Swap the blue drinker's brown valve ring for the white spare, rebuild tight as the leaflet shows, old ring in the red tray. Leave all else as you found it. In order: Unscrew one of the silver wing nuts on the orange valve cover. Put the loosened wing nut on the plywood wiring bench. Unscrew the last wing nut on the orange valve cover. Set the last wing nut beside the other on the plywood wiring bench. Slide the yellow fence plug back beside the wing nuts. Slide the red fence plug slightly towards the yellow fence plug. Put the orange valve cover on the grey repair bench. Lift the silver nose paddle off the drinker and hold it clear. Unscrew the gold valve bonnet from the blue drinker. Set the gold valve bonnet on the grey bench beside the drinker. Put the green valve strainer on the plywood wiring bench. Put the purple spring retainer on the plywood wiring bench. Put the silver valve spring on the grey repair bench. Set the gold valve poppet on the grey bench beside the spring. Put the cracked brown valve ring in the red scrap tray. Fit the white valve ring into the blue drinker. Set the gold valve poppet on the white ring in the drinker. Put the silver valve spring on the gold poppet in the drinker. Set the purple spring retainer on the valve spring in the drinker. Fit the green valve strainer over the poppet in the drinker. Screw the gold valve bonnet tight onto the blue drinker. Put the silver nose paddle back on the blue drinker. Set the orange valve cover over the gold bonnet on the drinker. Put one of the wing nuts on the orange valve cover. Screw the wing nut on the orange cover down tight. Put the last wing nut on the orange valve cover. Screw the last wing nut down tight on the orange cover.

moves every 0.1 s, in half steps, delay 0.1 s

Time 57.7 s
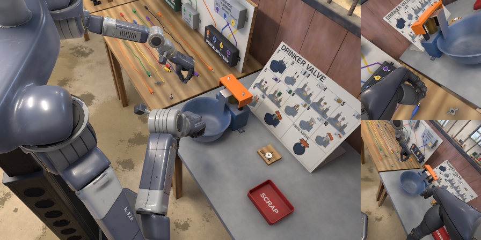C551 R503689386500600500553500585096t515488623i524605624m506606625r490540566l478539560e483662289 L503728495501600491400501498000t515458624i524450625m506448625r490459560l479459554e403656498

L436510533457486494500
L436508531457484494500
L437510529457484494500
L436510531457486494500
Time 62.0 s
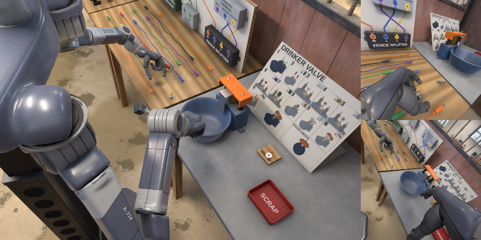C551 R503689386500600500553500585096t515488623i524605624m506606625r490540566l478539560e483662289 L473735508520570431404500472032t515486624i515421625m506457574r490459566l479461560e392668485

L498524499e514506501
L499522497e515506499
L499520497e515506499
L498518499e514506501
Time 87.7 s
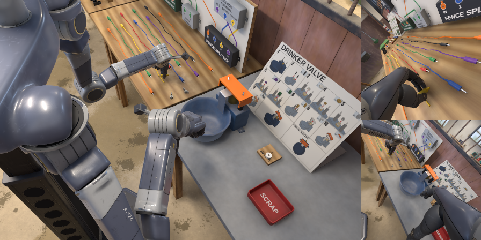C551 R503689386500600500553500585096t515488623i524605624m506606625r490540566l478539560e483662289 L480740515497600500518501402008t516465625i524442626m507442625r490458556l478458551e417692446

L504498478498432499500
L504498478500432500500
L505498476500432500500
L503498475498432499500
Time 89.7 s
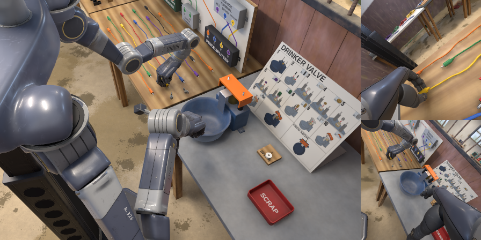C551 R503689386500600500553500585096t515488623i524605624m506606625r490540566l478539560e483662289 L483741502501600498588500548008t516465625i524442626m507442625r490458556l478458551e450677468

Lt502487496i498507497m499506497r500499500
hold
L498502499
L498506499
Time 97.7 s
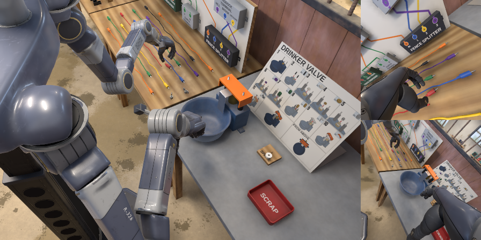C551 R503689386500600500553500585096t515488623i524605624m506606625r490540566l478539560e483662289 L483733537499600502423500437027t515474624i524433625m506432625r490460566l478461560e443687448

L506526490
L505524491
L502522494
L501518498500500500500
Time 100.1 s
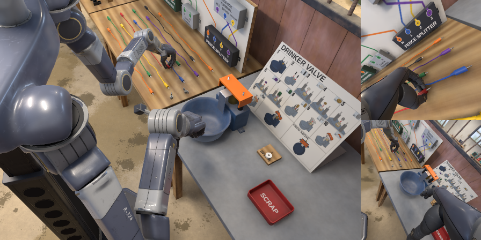C551 R503689386500600500553500585096t515488623i524605624m506606625r490540566l478539560e483662289 L485743536498600502423500436008t515466624i524442625m507443625r490460565l479461559e442688447

L498492499i499506498m499506497r500500497l501500497
L499488497r500500497
L495490496500504500500r500500497l500500498
L488492491500510500500r500500497l500500498
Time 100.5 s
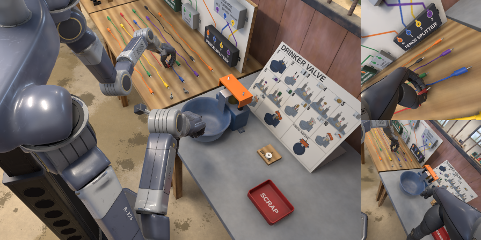C551 R503689386500600500553500585096t515488623i524605624m506606625r490540566l478539560e483662289 L485742535498600502422500437008t515465624i524442625m506443625r490460561l479460555e441688446

L482496486500514500500
L481498484500518500500r500499497l500499498
L481498484500518500500
L484500485498516499500
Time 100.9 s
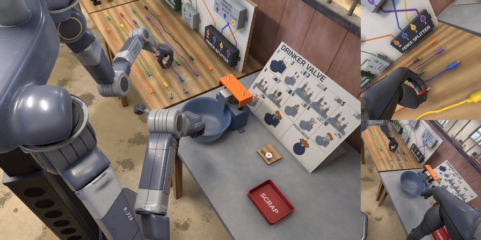C551 R503689386500600500553500585096t515488623i524605624m506606625r490540566l478539560e483662289 L481741533498600502416500446008t515465624i524442625m506443625r490460558l479460553e439689446

L485504488498512499500r499499499l500499499
L492506493500506500500
L497508497
L499506497r500499499l500499499
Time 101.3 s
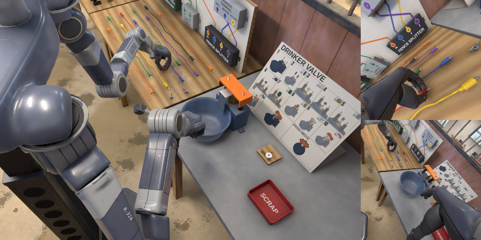C551 R503689386500600500553500585096t515488623i524605624m506606625r490540566l478539560e483662289 L479742531499600502412500452008t515465624i524442625m506443625r490459557l478459552e437689445

L498504499
hold
Lr500498499
hold
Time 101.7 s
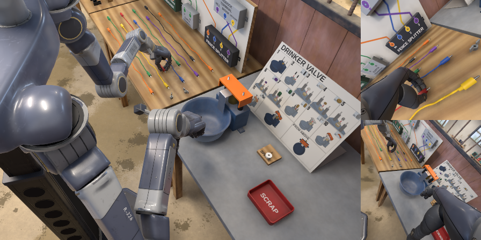C551 R503689386500600500553500585096t515488623i524605624m506606625r490540566l478539560e483662289 L479743530499600502412500452008t515465624i524442625m506443625r490458556l478458551e437689445

hold
Lt501494499i499503499m500503499r500501500
L499498502t500499500i500500501m500501500
Lt500501500i500498500m500498500
L500498500t500502500i500497500m500497500
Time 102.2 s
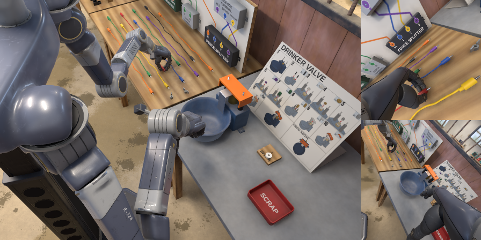C551 R503689386500600500553500585096t515488623i524605624m506606625r490540566l478539560e483662289 L479743531499600502412500452009t515467625i524442626m506442626r490458556l478458551e438689446

Lt500504499i500496499m500496499
L498496499t500508500i500492500m500492500r500501502l500501501
L498490499t500510500i500489500m500489500r500501504l501503503
L498484499l500501503
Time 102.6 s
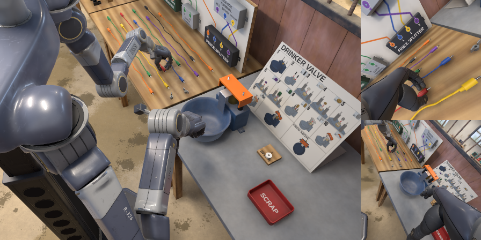C551 R503689386500600500553500585096t515488623i524605624m506606625r490540566l478539560e483662289 L479742531499600502412500452021t515472624i524436625m506436625r490458557l478459551e438689446

L499480497t500504500r500501506l501501506
L499478497r500501505l500501505
L498470499r500501504
L499460497500502500500r500500502l500500502
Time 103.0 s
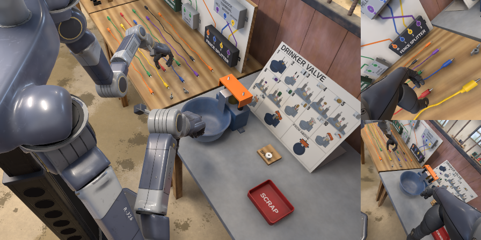C551 R503689386500600500553500585096t515488623i524605624m506606625r490540566l478539560e483662289 L479738531499600502412500452034t515478624i524429625m506429625r490460563l478461558e438689446

L501442496500504500500r500500502
L505430493498508499500l501500501
L508430490496510499500
L510438491496512499500
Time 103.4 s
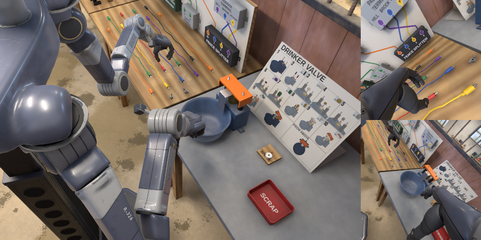C551 R503689386500600500553500585096t515488623i524605624m506606625r490540566l478539560e483662289 L480725530499600501410500456034t515478624i524428625m506429625r490460566l479461559e439689447

L505462493496508499500
L501486498
hold
hold
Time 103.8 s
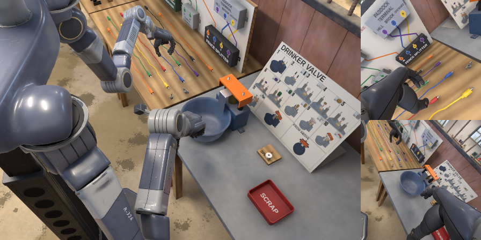C551 R503689386500600500553500585096t515488623i524605624m506606625r490540566l478539560e483662289 L482718529500600500408500460034t515478624i524428625m506429625r490460566l479461559e442687450

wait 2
L499498497
L505494498501500498500
L519488496
L534480496500502496500
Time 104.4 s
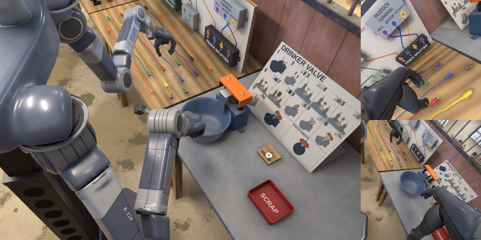C551 R503689386500600500553500585096t515488623i524605624m506606625r490540566l478539560e483662289 L483718529500600500408500460034t515478624i524428625m506429625r490460566l479461559e442687449

L546472492497502490500
L558462488497502490500e510494513
L569454484495504490500e508494518
L576446480496504488500e512490520
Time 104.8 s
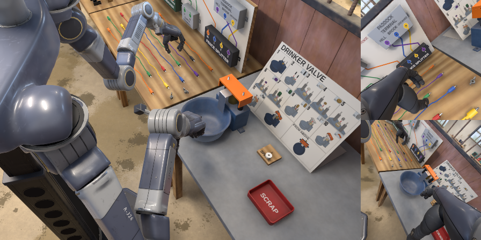C551 R503689386500600500553500585096t515488623i524605624m506606625r490540566l478539560e483662289 L495711527506600498408505462034t515478624i524428625m506429625r490460566l479461559e444686451

L586440473495504485500e516488519
L591434465495506485500e517486522
L595428455492506486500e518484526
L594426446492506488500e519482529
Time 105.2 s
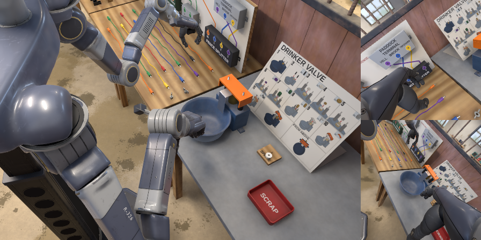C551 R503689386500600500553500585096t515488623i524605624m506606625r490540566l478539560e483662289 L515698520516599494407513465034t515478624i524428625m506429625r490460566l479461559e448684456

L590424439491506490500e521480530
L587424431492508493500e522478532
L582426422492508493500e521474534
L576432416491506495500e519472533
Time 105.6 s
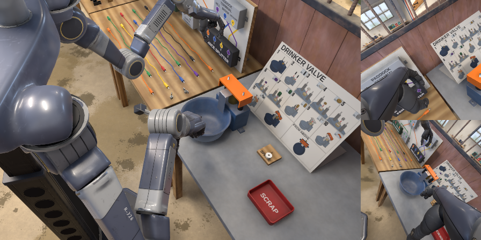C551 R503689386500600500553500585096t515488623i524605624m506606625r490540566l478539560e483662289 L536681506521597486406516470034t515478624i524428625m506429625r490460566l479461559e452679462

L567440410492506499500e519470535
L557450408493506502500e520468536
L546460409494504504500e519466535
L537470409495502507500e519462535
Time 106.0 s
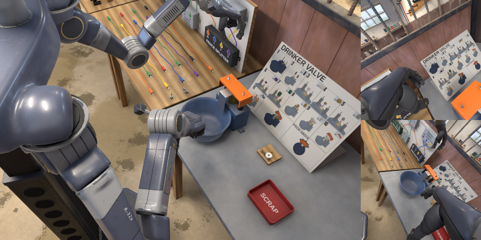C551 R503689386500600500553500585096t515488623i524605624m506606625r490540566l478539560e483662289 L550669487520596480405515473034t515478624i524428625m506429625r490460566l479461559e456673470

L530480413499500508500e517460533
L523490419501498509500e516460532
L516500425503496508500e516460530
L508510435505494508500e514460529
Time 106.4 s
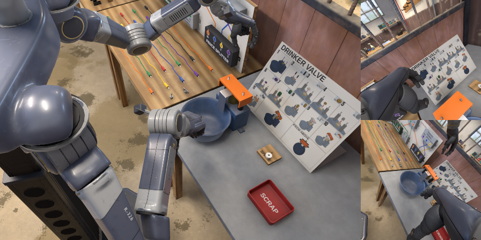C551 R503689386500600500553500585096t515488623i524605624m506606625r490540566l478539560e483662289 L557666468514597480404508472034t515478624i524428625m506429625r490460566l479461559e460664478

L501516442505494508500e513458527
L497522452507492509500e513458522
L494526461508492507500e514458520
L490530470508490507500e510460519
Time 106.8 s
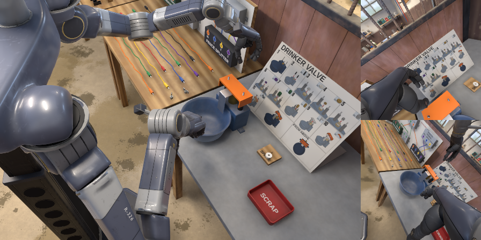C551 R503689386500600500553500585096t515488623i524605624m506606625r490540566l478539560e483662289 L558670456508599486406503467034t515478624i524428625m506429625r490460566l479461559e463655484

L488532480508490507500e511462515
L487532489509490505500e509464514
L485532494509490505500e508468512
L486528499507490505500e507470509
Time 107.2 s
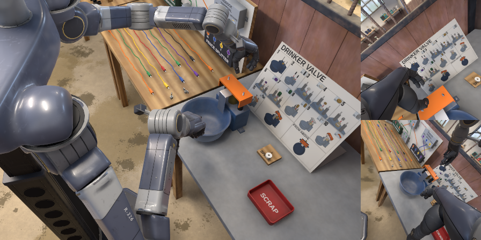C551 R503689386500600500553500585096t515488623i524605624m506606625r490540566l478539560e483662289 L555678453504600493408501460034t515478624i524428625m506429625r490460566l479461559e464647488

L487524501507492505500e506474507
L488520504507494503500e507478505
L490518505506494502500e505482504
L490514505504494501500e503486503
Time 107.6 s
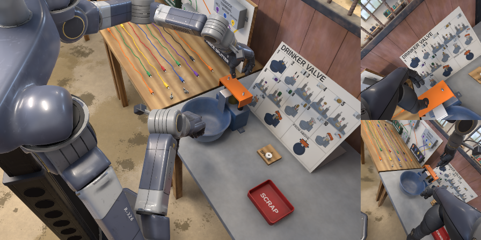C551 R503689386500600500553500585096t515488623i524605624m506606625r490540566l478539560e483662289 L553683453501600499411500455034t515478624i524428625m506429625r490460566l479461559e465641490

L492508503e502492501
L495502502
hold
hold
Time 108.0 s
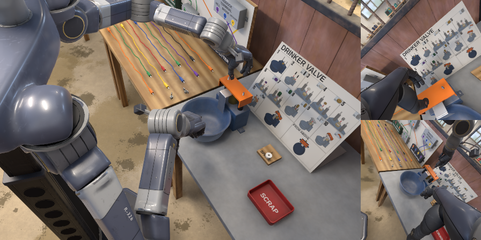C551 R503689386500600500553500585096t515488623i524605624m506606625r490540566l478539560e483662289 L552685454500600500412500453034t515478624i524428625m506429625r490460566l479461559e465639490

L498504499t500502500i500498500m500498500
L498512499t500511500i500489500m500489500
L498514499t500518500i500482500m500482500
L498514499
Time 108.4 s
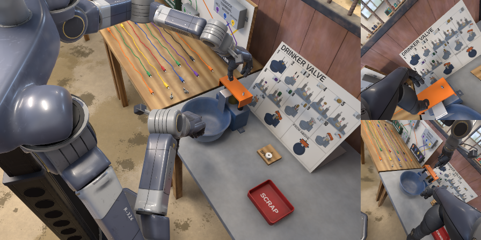C551 R503689386500600500553500585096t515488623i524605624m506606625r490540566l478539560e483662289 L552687454500600500412500453046t515483625i524422626m506423625r490460566l479461559e465640490

L498514499
L498514499
L497514501
L497514501
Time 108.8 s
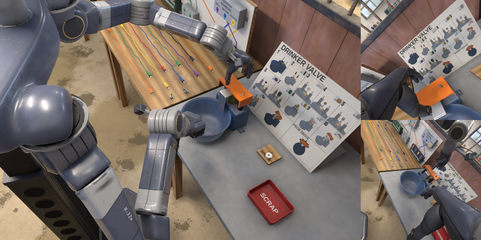C551 R503689386500600500553500585096t515488623i524605624m506606625r490540566l478539560e483662289 L552690454500600500412500453070t515496624i524410625m506411625r490460566l479461559e465642490

L498514499
L496514499
L496512499
L497512501502498501500
